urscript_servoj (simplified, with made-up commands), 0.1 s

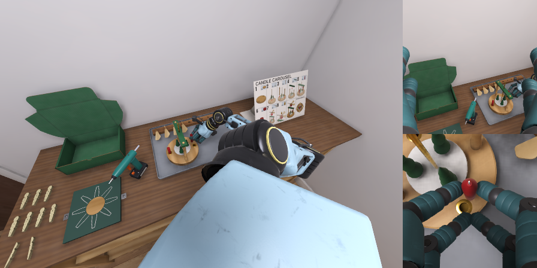R joints -49 33 44 119 -109 59 -125, 332 -465 90, 57 15 -81, 26 -97 0, 10, tips 19 -13 131, 19 13 131, -19 7 130, -19 -5 131. L joints 72 43 2 124 -79 79 -72, 349 135 685, 47 -88 -7, -88 -47 -1, 112, tips 19 66 131, 19 -66 131, -19 -66 131, -19 66 131. Torso joints 758. Base. Head -63 49. Camera 87 -69 655, 30 -58 -76, -89 -46 0
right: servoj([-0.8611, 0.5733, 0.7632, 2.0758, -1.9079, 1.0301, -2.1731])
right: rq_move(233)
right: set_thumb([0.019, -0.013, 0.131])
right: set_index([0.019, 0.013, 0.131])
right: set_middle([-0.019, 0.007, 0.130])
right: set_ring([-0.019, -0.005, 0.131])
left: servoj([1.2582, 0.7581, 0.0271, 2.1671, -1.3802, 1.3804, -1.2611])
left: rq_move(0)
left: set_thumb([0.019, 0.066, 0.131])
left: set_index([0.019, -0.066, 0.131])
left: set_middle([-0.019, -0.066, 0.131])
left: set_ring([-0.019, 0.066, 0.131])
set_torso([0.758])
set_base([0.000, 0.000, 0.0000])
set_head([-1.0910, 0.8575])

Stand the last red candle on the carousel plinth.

right: servoj([-0.8603, 0.5726, 0.7559, 2.0684, -1.9058, 1.0250, -2.1857])
right: rq_move(255)
right: set_thumb([0.019, -0.009, 0.129])
right: set_index([0.019, 0.006, 0.128])
right: set_middle([-0.019, 0.001, 0.127])
right: set_ring([-0.019, 0.002, 0.128])
set_base([0.000, 0.000, 0.0002])
